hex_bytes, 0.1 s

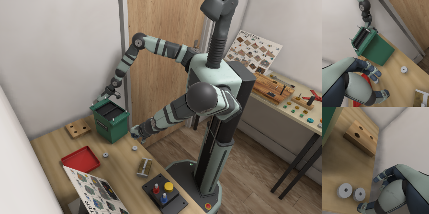R -320 922 1057, 0 100 0, -96 0 -29, 36, tips 12 6 104, 12 72 106, 5 37 62, -8 34 55. L -58 788 680, 0 100 1, 71 1 -70, 29, tips 12 -19 104, 20 -60 105, 5 -61 105, -9 -34 56. Base. Camera 974, 4 65 76, 100 -6 0

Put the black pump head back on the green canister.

8008008008008008008DC8008008008008008008008008008008008007EC9138738057FE82DA0F800800800800800800800800800800800800800800800
